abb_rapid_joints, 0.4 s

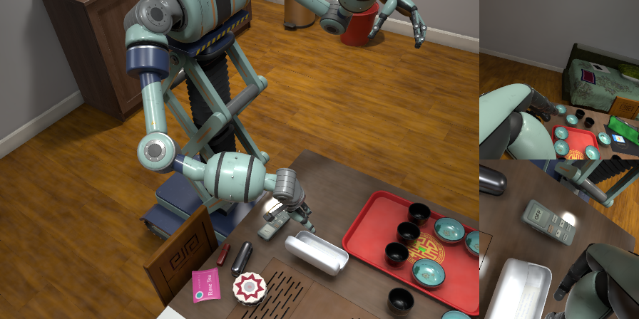R joints 38 41 -49 79 73 -71 -139, 569 -257 97, 62 12 -77, -72 48 -50, 8, tips 15 30 124, 16 63 126, 6 44 74, -10 40 66. L joints 46 26 -16 118 44 -91 75, 584 126 491, 18 -72 -67, -96 -29 5, 96, tips 15 12 123, 21 -106 124, 4 -106 125, -13 -107 122. Torso joints 395. Camera 901 -897 1090, -47 53 -71, 80 60 -8
T_ROB_R: MoveAbsJ [37.9,40.5,-49.4,79.4,72.5,-70.8,-138.8], vmax, fine, tool0;
T_ROB_R: g_MoveTo 8.2;
T_ROB_R: Set_thumb [15.2,30.3,124.4];
T_ROB_R: Set_index [15.6,63.4,125.5];
T_ROB_R: Set_middle [6.1,43.6,74.3];
T_ROB_R: Set_ring [-9.8,40.2,65.8];
T_ROB_L: MoveAbsJ [45.6,26.1,-16.4,118.1,44.1,-91.2,74.9], vmax, fine, tool0;
T_ROB_L: g_MoveTo 96.0;
T_ROB_L: Set_thumb [15.0,12.0,123.1];
T_ROB_L: Set_index [21.1,-105.6,124.2];
T_ROB_L: Set_middle [3.9,-106.2,125.3];
T_ROB_L: Set_ring [-12.6,-106.9,121.5];
Set_torso [394.6];

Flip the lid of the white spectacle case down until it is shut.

T_ROB_R: MoveAbsJ [38.1,39.9,-45.1,76.7,77.0,-71.5,-128.2], vmax, fine, tool0;
T_ROB_R: g_MoveTo 8.7;
T_ROB_R: Set_thumb [15.2,30.4,124.4];
T_ROB_R: Set_index [15.4,63.6,125.6];
T_ROB_R: Set_middle [6.0,43.6,73.6];
T_ROB_R: Set_ring [-9.8,40.2,65.9];
